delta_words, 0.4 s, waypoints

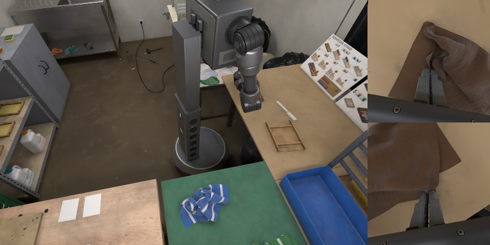R 402 1009 1079, 14 99 -3, -28 1 -96, 4. L 473 1005 1249, 15 99 3, 18 0 -98, 2. Base. Camera 1864, -3 77 63, 100 4 0

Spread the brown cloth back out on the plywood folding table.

R right 9 up 24 near 3 tipaway 0 close 3 L right 4 up 21 away 5 tipaway 0 close 2 B500500500
